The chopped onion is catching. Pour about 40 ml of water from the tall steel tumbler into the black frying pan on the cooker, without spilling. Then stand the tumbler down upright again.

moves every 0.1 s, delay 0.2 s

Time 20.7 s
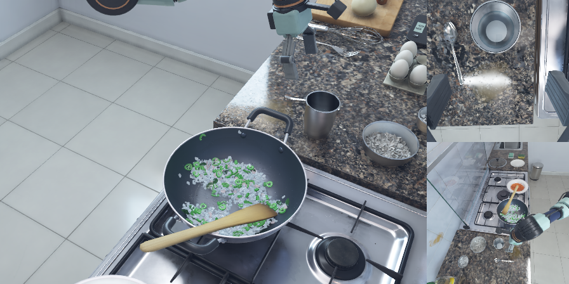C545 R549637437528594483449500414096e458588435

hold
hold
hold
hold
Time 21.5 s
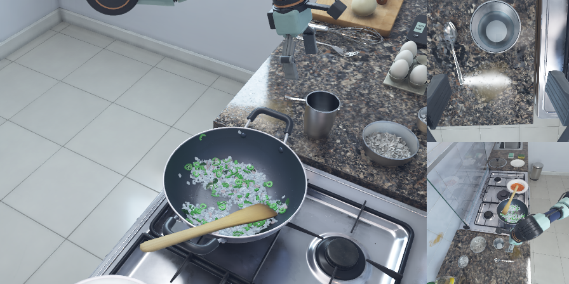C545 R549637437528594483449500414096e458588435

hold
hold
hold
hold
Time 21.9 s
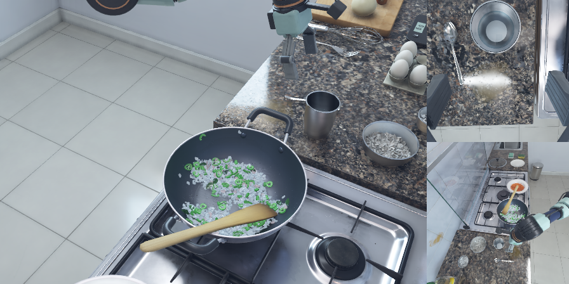C545 R549637437528594483449500414096e458588435

hold
hold
hold
hold
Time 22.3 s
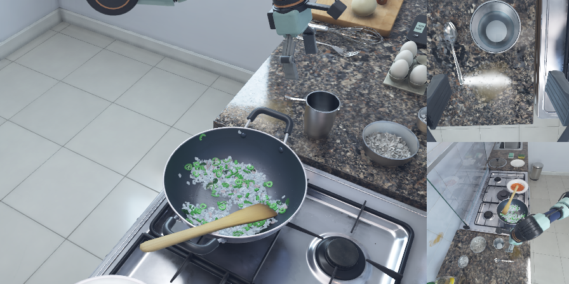C545 R549637437528594483449500414096e458588435

done
